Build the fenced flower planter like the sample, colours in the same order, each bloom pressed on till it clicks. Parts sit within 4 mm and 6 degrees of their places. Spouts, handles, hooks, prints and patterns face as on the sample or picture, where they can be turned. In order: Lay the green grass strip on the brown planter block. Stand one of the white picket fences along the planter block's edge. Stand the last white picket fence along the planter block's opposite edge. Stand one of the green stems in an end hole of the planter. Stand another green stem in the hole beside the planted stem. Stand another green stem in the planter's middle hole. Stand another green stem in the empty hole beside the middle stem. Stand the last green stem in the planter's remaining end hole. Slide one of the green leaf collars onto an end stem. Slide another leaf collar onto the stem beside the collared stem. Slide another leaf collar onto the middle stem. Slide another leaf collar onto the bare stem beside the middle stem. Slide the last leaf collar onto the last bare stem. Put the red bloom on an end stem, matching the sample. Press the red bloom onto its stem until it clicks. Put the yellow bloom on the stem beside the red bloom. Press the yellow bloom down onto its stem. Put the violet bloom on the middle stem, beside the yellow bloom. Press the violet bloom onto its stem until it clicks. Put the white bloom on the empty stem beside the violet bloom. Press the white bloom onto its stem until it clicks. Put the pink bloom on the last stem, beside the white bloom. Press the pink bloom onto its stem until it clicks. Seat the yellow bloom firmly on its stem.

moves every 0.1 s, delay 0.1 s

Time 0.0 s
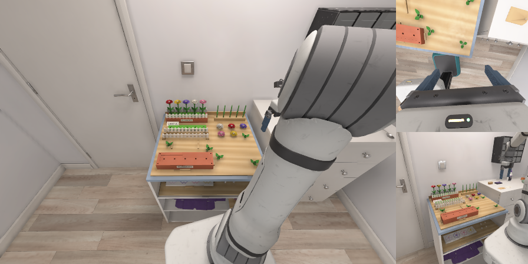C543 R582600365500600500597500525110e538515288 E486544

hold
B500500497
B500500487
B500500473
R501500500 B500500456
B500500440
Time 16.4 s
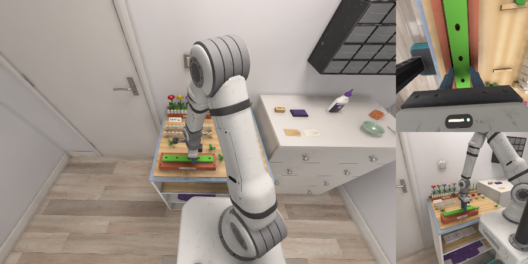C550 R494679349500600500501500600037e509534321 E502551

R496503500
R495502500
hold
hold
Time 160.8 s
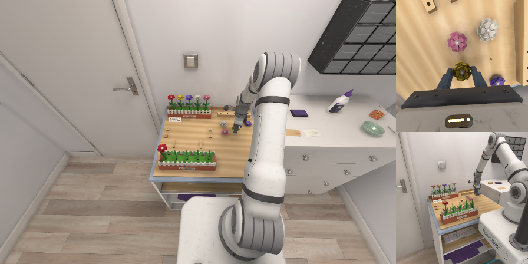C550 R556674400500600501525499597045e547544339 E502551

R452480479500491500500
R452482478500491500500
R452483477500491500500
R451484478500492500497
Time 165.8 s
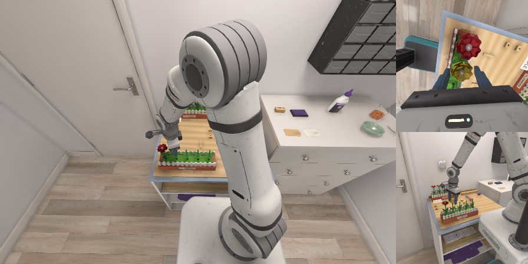C550 R470653350497600507468492594058e509523301 E502551

R499485501
R499487501
hold
R500498500
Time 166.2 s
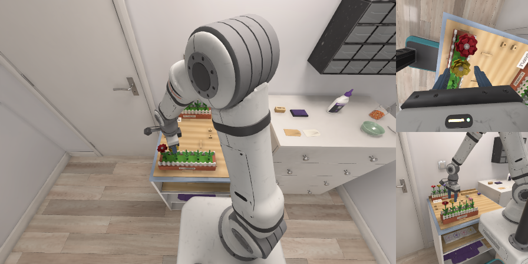C550 R469648350497600507468492594058e511521299 E502551

R500500500
R500500500500500500460
R500500500500500500460
R500500500500500500460
R500500500500500500465
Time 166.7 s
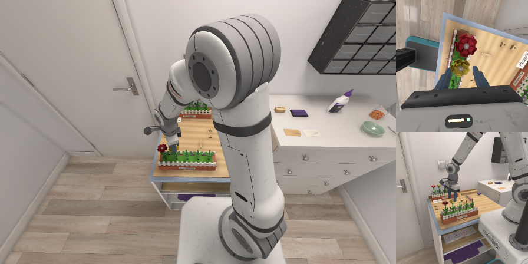C550 R469648350497600507468492594042e511521299 E502551

hold
hold
hold
hold
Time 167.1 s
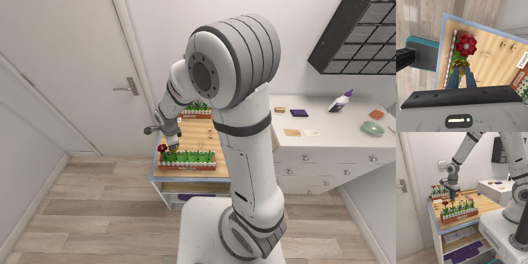C550 R469648350497600507468492594012e511521299 E502551

R500502500
R500507500
R500512500
R500514500
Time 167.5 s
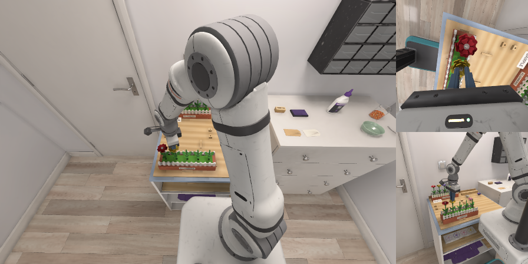C550 R469650351497600507468492594012e510522300 E502551

R500514500
R500511499
R501511499
hold
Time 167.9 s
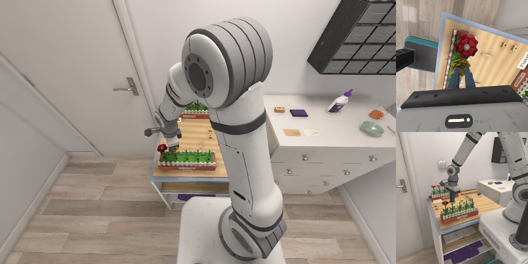C550 R469651351496600508468491594012e509522301 E502551

hold
R501514500
R501516500
R501516499
R501516499
hold
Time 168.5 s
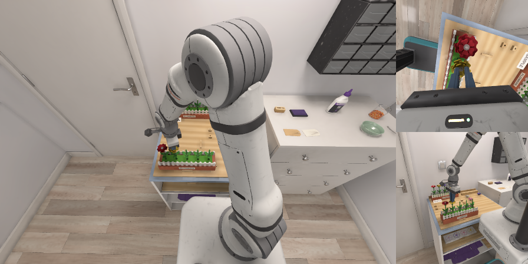C550 R468651351496600508468491594012e509522301 E502551

R501516499
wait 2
R501509499
R501501499
R501489500
R503478502500500500540
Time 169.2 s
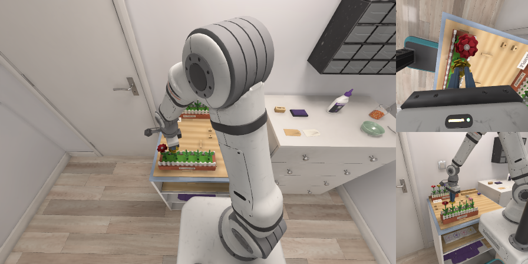C550 R469649350497600507468492594012e510521299 E502551

R518476511500503500540
R536485521499506500540
R546497529499507500539
R548505531499507500500
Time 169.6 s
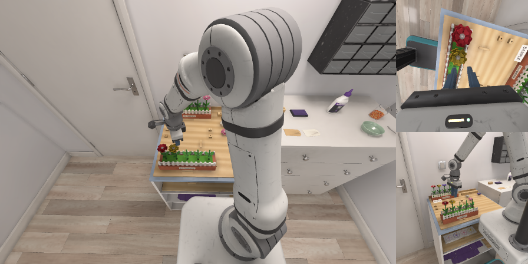C550 R479643357496600507473493596034e518519299 E502551

R548508530499507499500
R548510530499508499500
R548511530500508499500
R547512530500507499500
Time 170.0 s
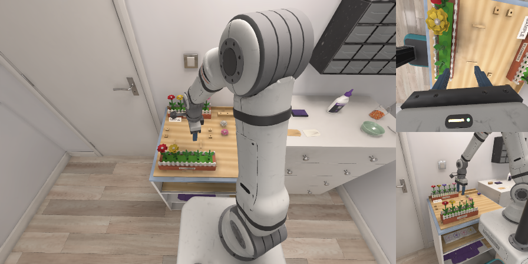C550 R499646369497600505484495599060e524522307 E502551

R547513529500507499500
R547513530499508500500
R547513529499508500500
R547514529500507499500
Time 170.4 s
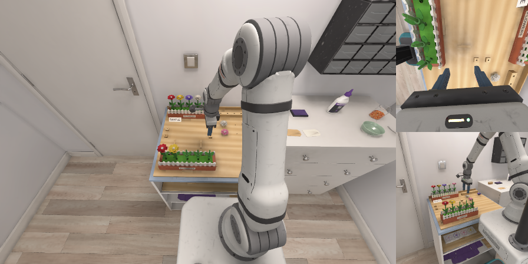C550 R519651382498600504494496600060e531527318 E502551

R547514529500507499500
R547515529499507499500
R547515529499508499500
R546515529500508499500
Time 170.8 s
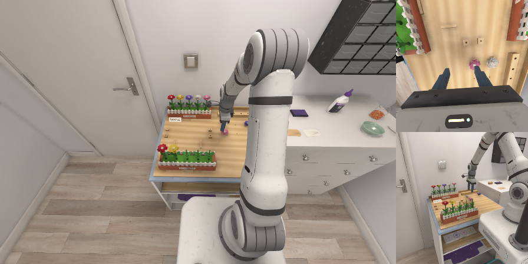C550 R539658394499600503505497600060e540534329 E502551

R546515529500507500500
R546516529500507500500
R546517529499507499500
R545518528499507499500
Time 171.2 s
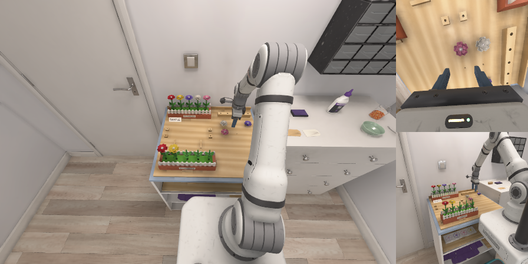C550 R560665408499600502517499599060e550545339 E502551

R545518528500508499500
R545519528500508500500
R542520526500507500500
R537520523500506499500
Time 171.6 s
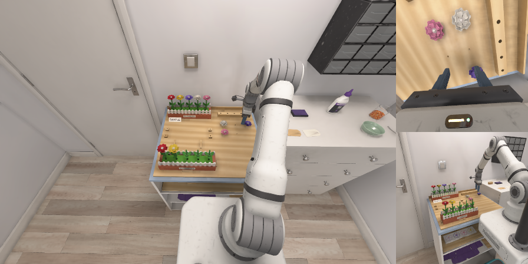C550 R579673420499600500528500596060e560559348 E502551

R527517517500505499500
R516513510
R506507504
hold
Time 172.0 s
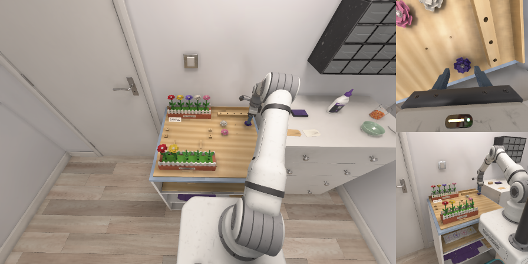C550 R587679425500600500532500595060e565569352 E502551

R500500500500501500500
hold
hold
hold
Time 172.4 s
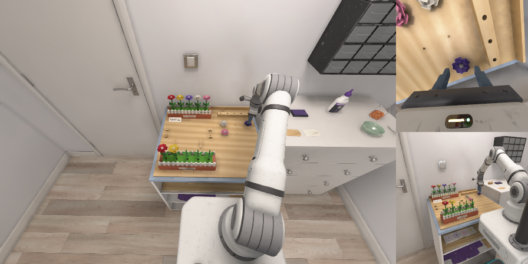C550 R587679425500600500533500594060e565569352 E502551

R500499499
hold
hold
R500505499
R500510498
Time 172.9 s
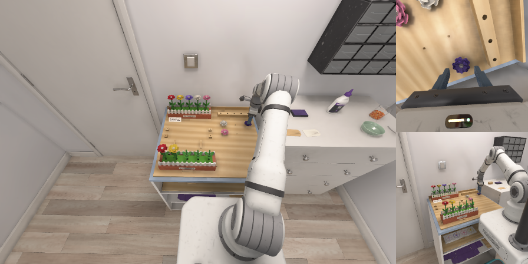C550 R587679425500600500533500594060e565569352 E502551

R501517498500499500500
R501520499
R500518499
R500512500500500500497
